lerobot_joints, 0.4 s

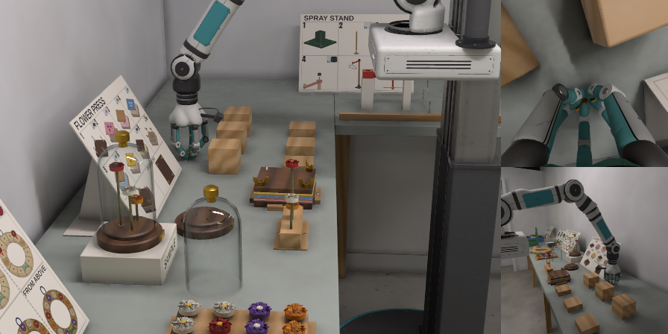R joints 4 67 79 0 34 -20, 661 -45 16, 0 0 -100, 97 26 0, 12, tips 0 -11 145, 11 -5 145, 10 12 147, -10 13 147, -12 -5 145. Torso joints 864. Base. Camera 293 1940 730, 9 -93 -35, -100 -9 -1
{"j1.pos": 4.4, "j2.pos": 67.2, "j3.pos": 78.7, "j4.pos": 0.4, "j5.pos": 33.8, "j6.pos": -19.8, "grip.pos": 8, "thumb_x.pos": 0.0, "thumb_y.pos": -11.4, "thumb_z.pos": 145.1, "index_x.pos": 11.3, "index_y.pos": -5.2, "index_z.pos": 145.1, "middle_x.pos": 9.5, "middle_y.pos": 12.1, "middle_z.pos": 147.0, "ring_x.pos": -9.7, "ring_y.pos": 12.6, "ring_z.pos": 146.9, "little_x.pos": -11.8, "little_y.pos": -5.5, "little_z.pos": 145.3, "t1.pos": 864.0, "forward.pos": 0.0, "left.pos": 0.0, "turn_left.pos": 0.0}

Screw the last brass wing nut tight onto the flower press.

{"j1.pos": 4.4, "j2.pos": 63.2, "j3.pos": 81.4, "j4.pos": 0.3, "j5.pos": 35.1, "j6.pos": -22.8, "grip.pos": 0, "thumb_x.pos": 0.0, "thumb_y.pos": -2.0, "thumb_z.pos": 139.4, "index_x.pos": -2.1, "index_y.pos": 1.0, "index_z.pos": 136.7, "middle_x.pos": -3.4, "middle_y.pos": -3.1, "middle_z.pos": 134.9, "ring_x.pos": 2.4, "ring_y.pos": -2.9, "ring_z.pos": 135.1, "little_x.pos": 1.8, "little_y.pos": 1.1, "little_z.pos": 136.6, "t1.pos": 864.1, "forward.pos": -0.1, "left.pos": 0.1, "turn_left.pos": 0.0}
